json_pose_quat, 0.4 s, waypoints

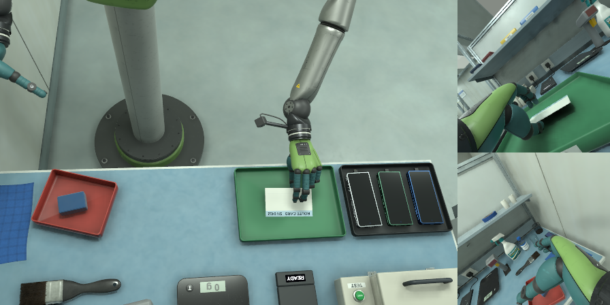R 532 -88 1163, 54 71 -45, 77 -63 -7, 96, tips 15 -12 123, 21 106 124, 4 106 125, -13 107 122, -28 104 102. L 518 537 887, 63 12 -77, -76 -14 -64, 37, tips 15 -20 125, 24 -73 126, 6 -73 126, -10 -40 66, -22 -39 60. Camera 908 292 1878, -44 5 -90, -10 99 10
{"right": {"position": [0.532, -0.088, 1.163], "rotation": [0.250, -0.776, -0.350, -0.462], "gripper": 0.096, "thumb": [0.015, -0.012, 0.123], "index": [0.021, 0.106, 0.124], "middle": [0.004, 0.106, 0.125], "ring": [-0.013, 0.107, 0.122], "little": [-0.028, 0.104, 0.102]}, "left": {"position": [0.518, 0.537, 0.887], "rotation": [0.264, -0.723, 0.601, -0.216], "gripper": 0.037, "thumb": [0.015, -0.020, 0.125], "index": [0.024, -0.073, 0.126], "middle": [0.006, -0.073, 0.126], "ring": [-0.010, -0.040, 0.066], "little": [-0.022, -0.039, 0.060]}}

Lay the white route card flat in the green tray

{"right": {"position": [0.532, -0.089, 1.163]}, "left": {"position": [0.474, 0.528, 0.946], "rotation": [0.211, -0.740, 0.615, -0.171], "gripper": 0.038, "middle": [0.006, -0.074, 0.126], "little": [-0.021, -0.039, 0.059]}}
